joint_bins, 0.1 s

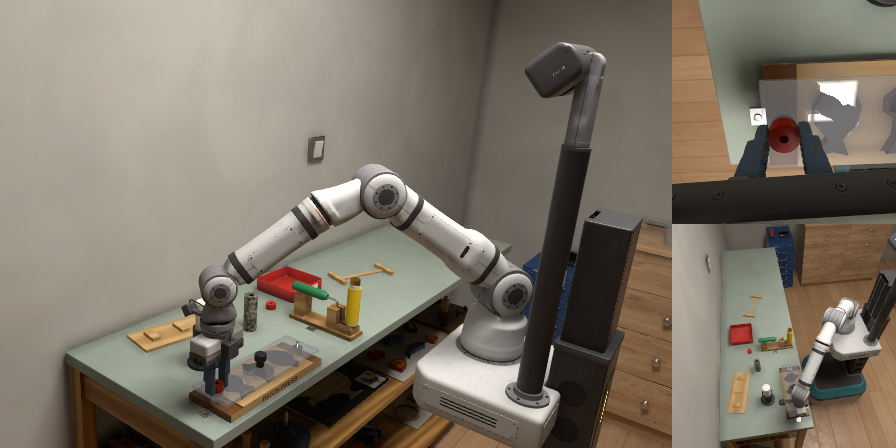R joints -52 50 77 0 53 -130, 461 509 855, -1 -1 -100, 4 -100 1, 28. Torso joints 474. Base. Camera -323 1311 1564, 52 -80 -29, -82 -56 8

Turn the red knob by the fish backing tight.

128 128 128 127 127 174 59 128 128 128 128
